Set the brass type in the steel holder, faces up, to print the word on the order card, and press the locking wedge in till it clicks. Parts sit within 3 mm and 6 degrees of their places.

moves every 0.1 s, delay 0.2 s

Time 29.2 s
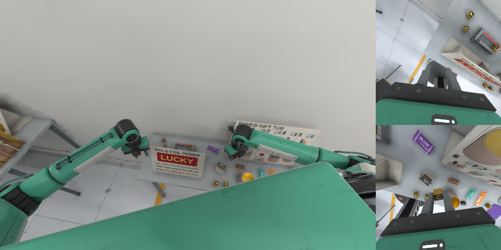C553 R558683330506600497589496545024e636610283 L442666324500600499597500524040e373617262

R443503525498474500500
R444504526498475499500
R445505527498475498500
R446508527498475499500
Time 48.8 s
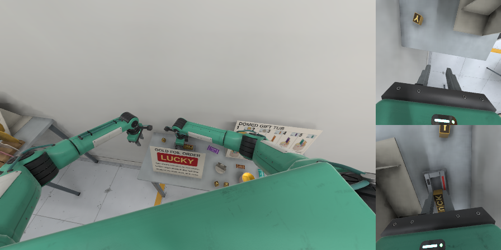C553 R490710361500600499515501599023e568628317 L426695359500600501484501401040e382606283

hold
hold
R501499499500500500500
hold
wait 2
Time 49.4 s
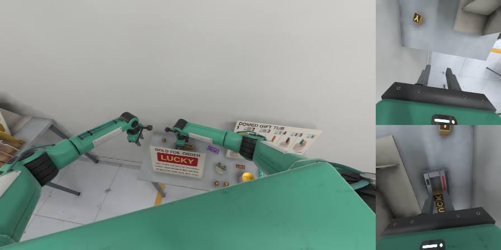C553 R490712360500600500515500599023e568629316 L426695359500600501484501401040e382606283

R501499499500500500511 L501495499
R501498499500500500517 L502492500500499500500
R501492499 L505490502500495499500
R502484499500499500500 L509491504500491499500
R508477496500495500500 L514497507500486499500
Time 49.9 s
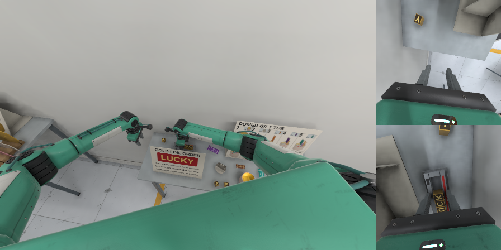C553 R490711360500600499515501599040e568629316 L427693359500600501486501401040e382606283

R517475492500490501500 L519504510500481498500
R532479486500481501500e540493498 L524510512500477498500
R546484480500473501500e552490494 L526514513500474498500
R553489477499470502500 L526516514500474498500
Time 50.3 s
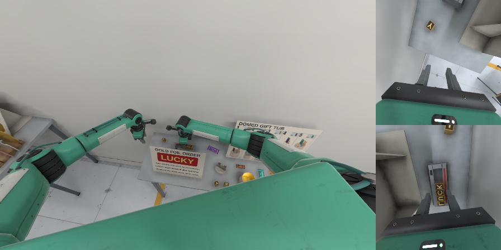C553 R494703359499600500508500600040e576626318 L432692363502600501505501400040e387607285

R555492475499469502500 L525516515501474499500
R556495473498470502500 L524517517501474499500
R556496473498472502500 L523517517501474499500
R556497472498474502500 L521513515502474499500
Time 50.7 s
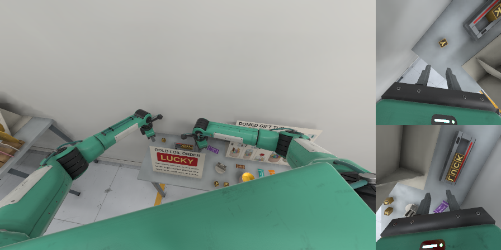C553 R518697349496600499460500591040e600620314 L444700370504600502548500412040e400613290

R556498470498476501500 L519508512502475498500e529501509
R556499469499479501500 L515502505503476498500e515501503
R555499469499480500500 L512497499504478498500e502504497
R555500468500481499500 L509498495504483497500
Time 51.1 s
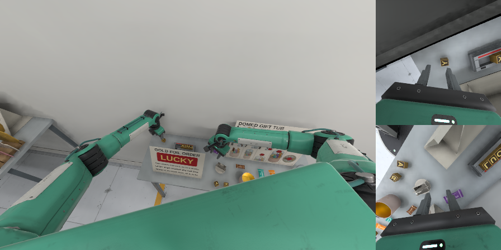C553 R540696338495600495431500572040e622608306 L452706376505600504575499434040e414615294

R554500469501482499500 L506500494504487498500
R555501468502482498500 L503502496502492499500
R555501468502482498500 L502503497501497499500
R554500467502482499500 L501502498
